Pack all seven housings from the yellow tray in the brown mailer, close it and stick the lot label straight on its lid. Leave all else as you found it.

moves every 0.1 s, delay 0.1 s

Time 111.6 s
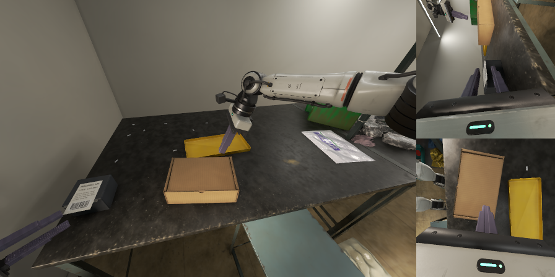C537 R513594351470595499496500600000e582521295 L391614297559514580505598480034e364538211 E500537

hold
hold
L503500508
L506500517
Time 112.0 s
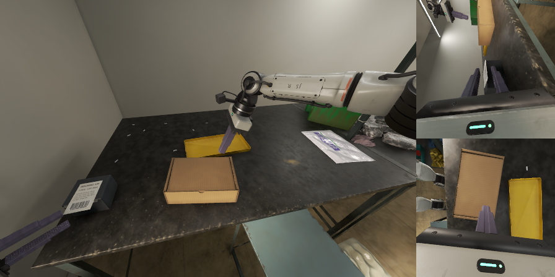C537 R513594351470595499496500600000e582521295 L392613298559514580505598480034e364538211 E500537

L508499520
L507499517500501500500
L504500510
hold
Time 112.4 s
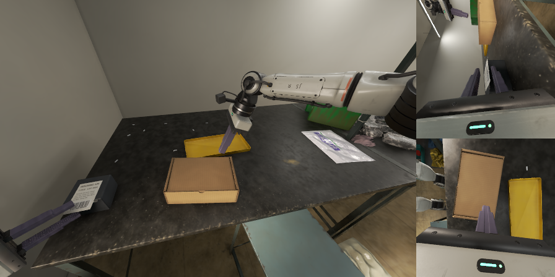C537 R513594351470595499496500600000e582521295 L395613305560514579505598480034e363540214 E500537

hold
L500499499500499500495
hold
L500500500500500500495
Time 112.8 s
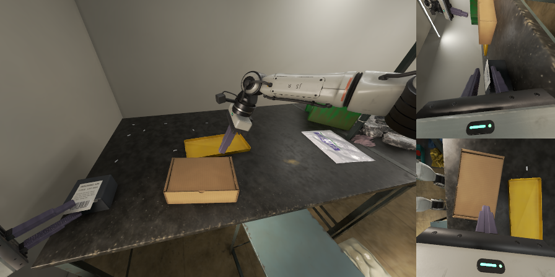C537 R513594351470595499496500600000e582521295 L394613305559514580505598480034e363540214 E500537

hold
L500500500500500500495
L500500500500500500495
hold
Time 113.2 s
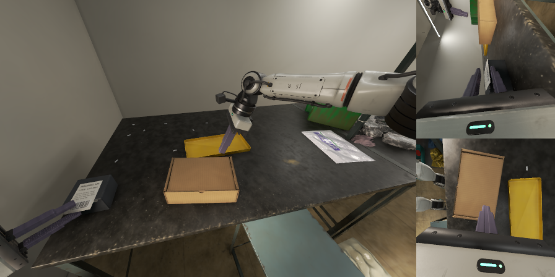C537 R513594351470595499496500600000e582521295 L394613305559514580505598480026e363540214 E500537

L500500500500500500495
L500500500500500500495
L500500500500500500495
L500500500500500500495
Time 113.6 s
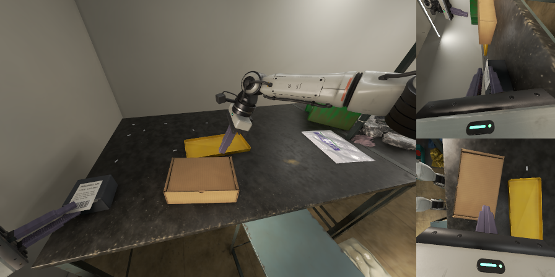C537 R513594351470595499496500600000e582521295 L394613305559514580505598480016e363540214 E500537

L500500500500500500495
L500500500500500500495
L500500500500500500497
L500500500500500500497
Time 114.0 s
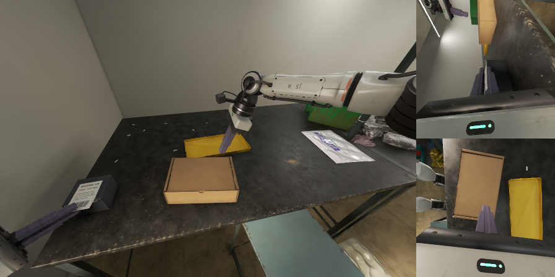C537 R513594351470595499496500600000e582521295 L394613305559514580505598480005e363540214 E500537

hold
L500498500
L500489501
L500480502
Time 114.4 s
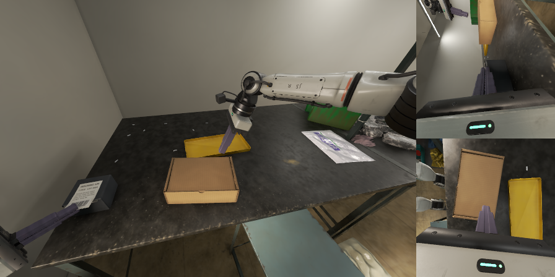C537 R513594351470595499496500600000e582521295 L395611305559514580505598480000e364539212 E500537

L500475502
L500473501
L503467501
L510464502501501500500e506488479
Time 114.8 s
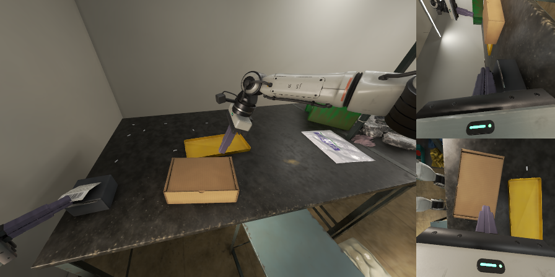C537 R513594351470595499496500600000e582521295 L395599306559514580505598479000e365533205 E500537

L527475506501502500500e504495486
L543489510500503499500
L551498513500503499500
L552500514500503500500
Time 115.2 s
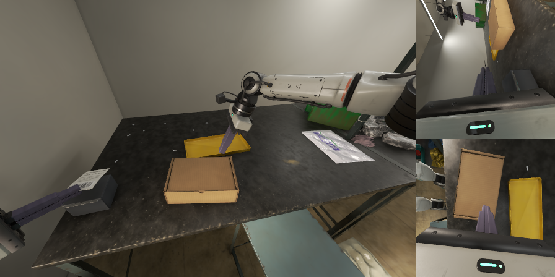C537 R513594351470595499496500600000e582521295 L411592310562513577505598480000e366533203 E500537

L552501513500503500500
L552501512500504500500
L552501513500504500500
L552501513500503500500
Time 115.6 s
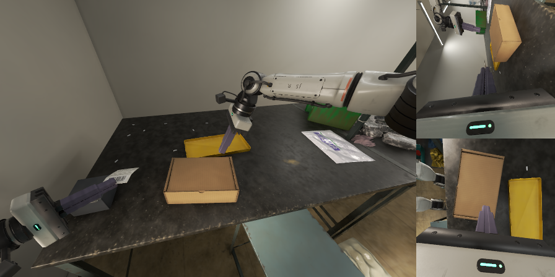C537 R513594351470595499496500600000e582521295 L434593316566513574504598479000e364539212 E500537

L552501513500503500500
L551501513500503500500
L551501513500503501500
L552501512500503501500e507515548
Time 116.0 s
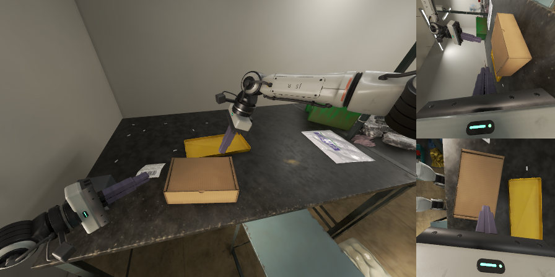C537 R513594351470595499496500600000e582521295 L460593323570513570502598479000e363547229 E500537

L552501512500503500500e511514551
L551501513500503500500e516514552
L550502514500503501500e521513552
L549501514500502501500
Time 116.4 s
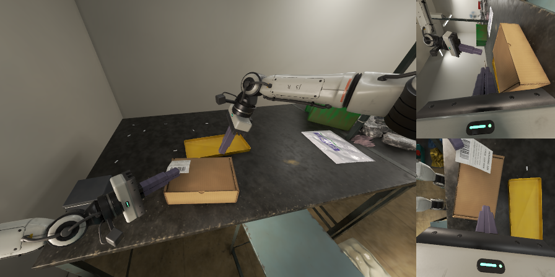C537 R513595351470595499496500600000e582522295 L480594328573513567502598479000e370553252 E500537

L542501511500502500500
L531501508
L516500504500501500500
L505500501
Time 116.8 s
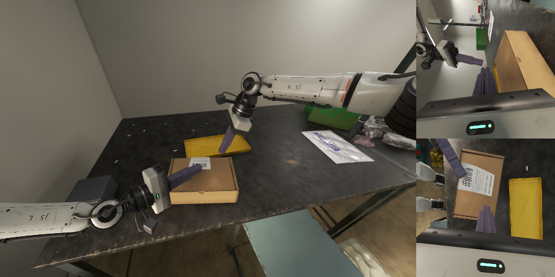C537 R513595351470595499496500600000e581522295 L494594332575513565501598479000e378556266 E500537

hold
hold
R488504500 L499510500
R474507499 L499519500
R463510499 L499522499
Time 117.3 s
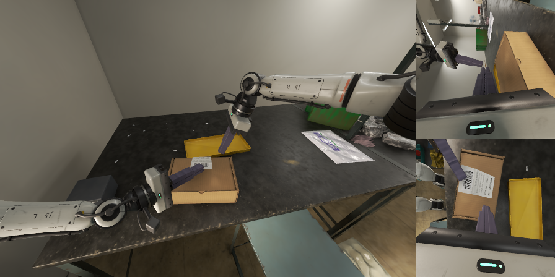C537 R509596351470595499496500600000e577523296 L494597332575513565501598479000e379559266 E500537

R460513499500501500500 L499520499
R463519498 L500517498
R470525499 L500514498
R483527499 L500508499
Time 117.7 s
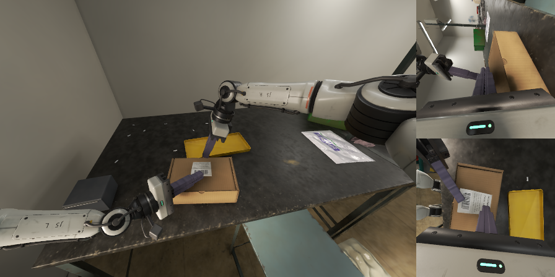C537 R492604350470595499496500600000e565528299 L494606331575513565501598479000e380563265 E500537

R494524500500500500500
R500518501
R501511501 L500500500500500500518
R500505499
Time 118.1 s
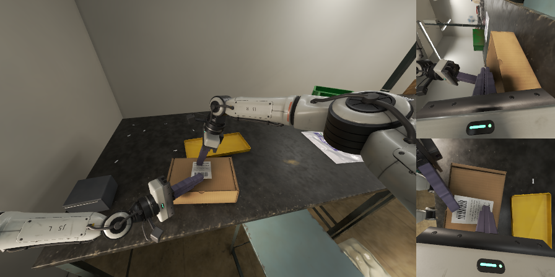C537 R491612350470595499496500600000e563532300 L494606331575513565501598479000e380564265 E500537

R500502499
hold
L500500500
hold
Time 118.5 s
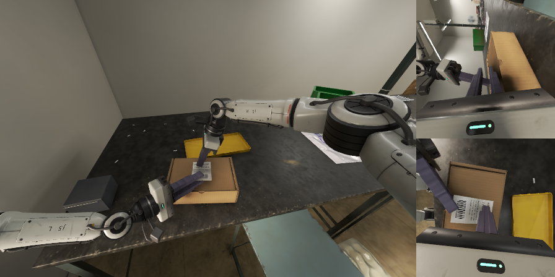C537 R491612350470595499496500600000e563532300 L494607331575513565501598479018e380564265 E500537

hold
hold
R500501500 L499500491
L497499481e495497494
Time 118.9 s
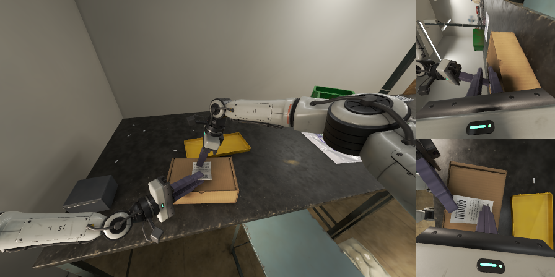C537 R491612350470595499496500600000e563532300 L494606329575513565501598479018e380564265 E500537

L491497480
R500501499 L482493486
R500497493 L469489492
R501493485 L457483498500500500500
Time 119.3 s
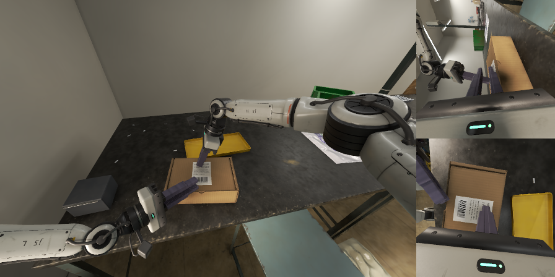C537 R491612349470595499496500600000e564531299 L486604323574513566501598479018e373559256 E500537

R501494480e513486497 L453478501
R501499479e512486496 L454476502
R501506486 L456476504
R500509494 L459476506500500500540
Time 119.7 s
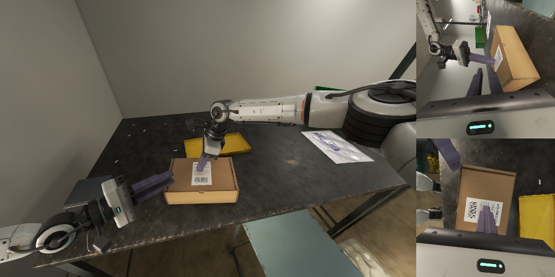C537 R491612341470595499496500600000e569527298 L465593323574513566501598479018e365549237 E500537

R500507499 L459477506500500500540
R500503500 L459479504500500499540
R500500497 L462483503499500499540
R500495491 L467487502499501500540
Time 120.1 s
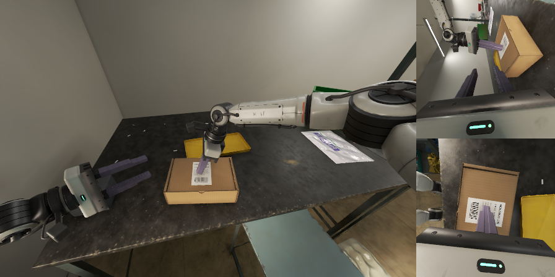C537 R491613340470595499496500600000e569527298 L448584325574513566501598479058e363544222 E500537

R501493483 L477491501500501500540
R501496477 L490496499500500500540
R501503480 L499499500500500500540
R500508490 L501500500500500499536
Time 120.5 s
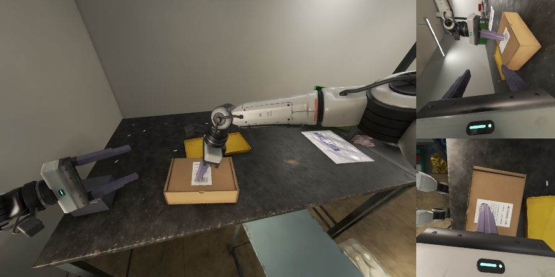C537 R491612332470595499496500600000e573523297 L442582325574514565500598479111e363543219 E500537

R500508497
hold
R501495499499500500540
R504480499499500500540
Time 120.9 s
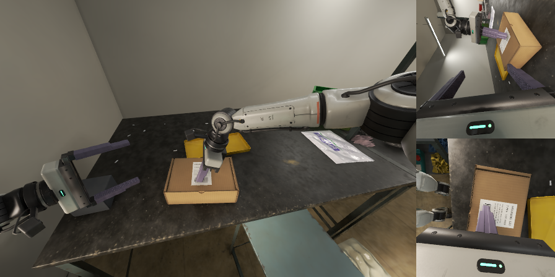C537 R492612331470595499496500600000e574523297 L442582325574513566501598479128e363543218 E500537

R516467499500500500540
R536465497500500500540
R549468495500500500540
R554470495500500500540e546485476
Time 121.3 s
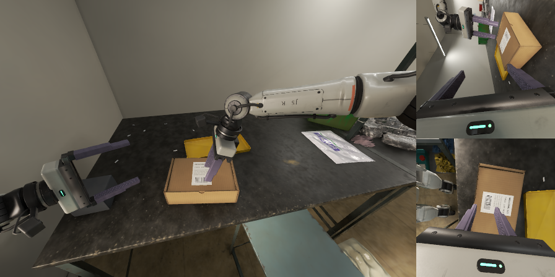C537 R505598330470595499497500600073e587516291 L442582325574513565501598479128e363543218 E500537

R554471494499500500540e543488474
R554471494499499500535e541493473
R549475495e534496475
R538481496
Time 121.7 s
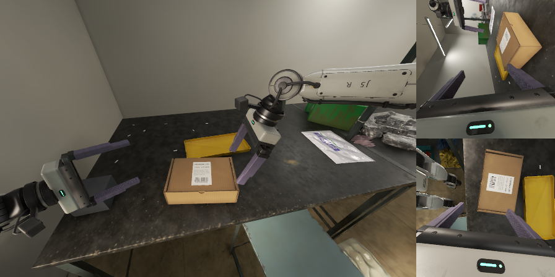C537 R528586328469595499496500600128e605513280 L442582325574513565501598479128e363543219 E500537

R523489498
R510495499
hold
hold
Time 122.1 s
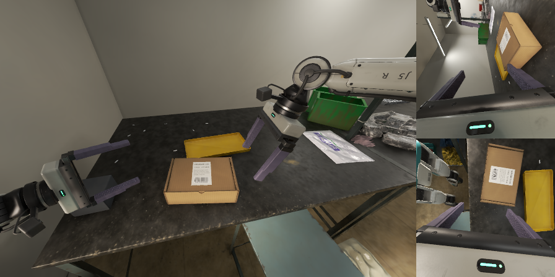C537 R534583327470595499496500600128e609513276 L442582325574513565501598479128e363543218 E500537

hold
hold
hold
hold
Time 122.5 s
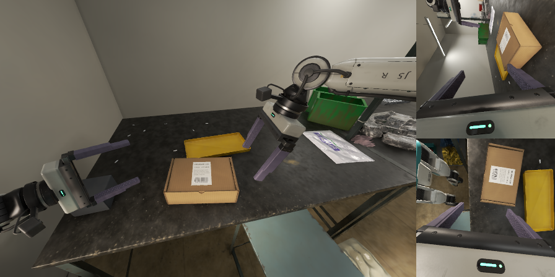C537 R534583327470595499496500600128e609513276 L442582325574513566501598479128e363543218 E500537

hold
hold
hold
hold
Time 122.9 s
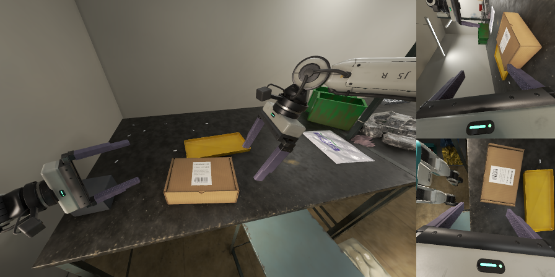C537 R534583327470595499496500600128e609513276 L442582325574513566501598479128e363543218 E500537

done
